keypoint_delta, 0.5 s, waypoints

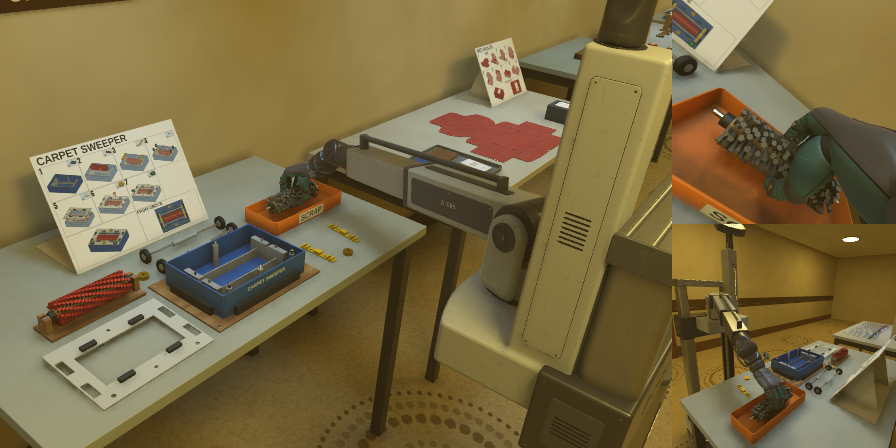R -67 865 1752, -15 98 9, -78 -18 60, 51, tips 14 13 123, 21 78 123, 4 79 123, -12 80 119, -28 76 107. Base. Camera 912, 4 48 88, 100 -8 0

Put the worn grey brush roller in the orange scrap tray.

R500515500491499507510503492t500499500i500501500m500501500r500501500l500501500 B500500500
